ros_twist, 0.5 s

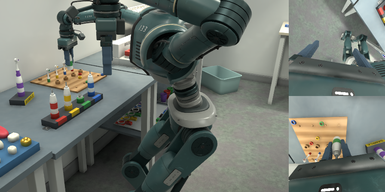R 449 -320 936, 0 -1 -100, 31 95 -1, 26. L 233 345 1138, 0 0 -100, 0 -100 0, 110. Base. Camera 199 1117 1381, -7 -91 -40, -100 8 1

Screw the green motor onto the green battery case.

right_twist: {linear: {x: -0.074, y: 0.235, z: -0.007}, angular: {x: 0.00, y: -0.01, z: 1.68}}
right_gripper: {position: 0.022}
left_twist: {linear: {x: 0.000, y: 0.000, z: 0.000}, angular: {x: 0.00, y: 0.00, z: 0.00}}
left_gripper: {position: 0.110}
cmd_vel: {linear: {x: 0.000, y: 0.000}, angular: {z: 0.000}}
